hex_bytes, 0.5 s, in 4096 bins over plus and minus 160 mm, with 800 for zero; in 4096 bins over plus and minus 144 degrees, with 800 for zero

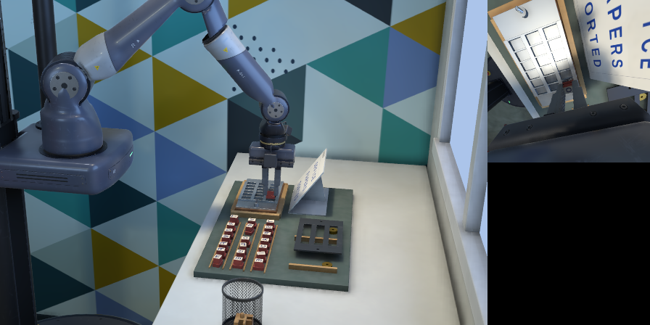R 80 714 1678, -1 100 0, 99 1 -16, 16. Base. Camera 785, 1 36 93, 100 -2 0

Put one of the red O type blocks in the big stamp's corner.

7FE806882800800800E4D800800800
